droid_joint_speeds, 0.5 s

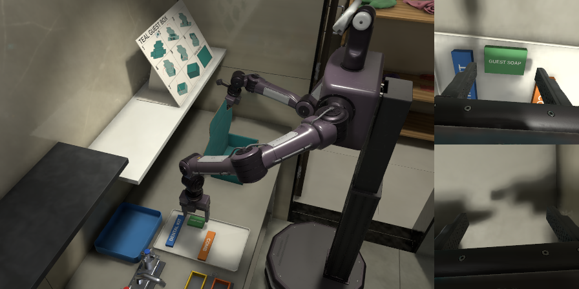R joints 22 1 11 79 -22 -85 10, 612 -269 101, 27 3 -96, 2 -100 -3, 110. L joints 82 52 -116 75 -58 3 29, 502 377 54, 0 0 -100, -100 -6 0, 82. Torso joints 829. Base. Camera 52 1225 1276, 29 -69 -66, -93 -37 -2

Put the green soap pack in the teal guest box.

[0.00, 0.00, 0.00, 0.00, 0.00, 0.00, 0.00, 0.00, -0.07, -0.05, 0.01, -0.06, 0.05, 0.00, 0.01, 0.26, 0.000, 0.000, 0.000, 0.000]
